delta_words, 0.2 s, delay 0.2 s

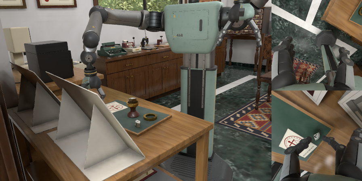R -230 394 1064, 0 100 1, -99 0 16, 27, tips 0 -23 145, 23 100 131, 0 22 146, -23 103 129. L 409 116 930, 0 100 0, -89 0 46, 126, tips 0 76 145, 23 -74 147, 0 -74 147, -23 -74 147. Base. Camera 447, -2 30 95, 100 6 0

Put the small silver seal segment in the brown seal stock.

R down 16 tipaway 0 open 1t500500500i500504496m500500500r500500500 L right 0 tipaway 0 B500500500
